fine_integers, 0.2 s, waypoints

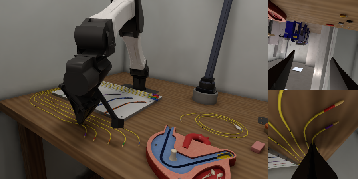R 480 -226 837, 6 -58 -81, 99 13 -3, 2. L 355 299 945, 90 -12 -41, 14 99 1, 75. Camera 782 154 1089, -79 -53 -31, -57 82 5
47986,-22608,83659,17201,19843,-5870,183,35550,29859,94492,1431,19870,-824,7500

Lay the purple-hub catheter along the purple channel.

47337,-23404,85039,15948,21015,-5244,156,35550,29856,94493,1433,19869,-825,7500
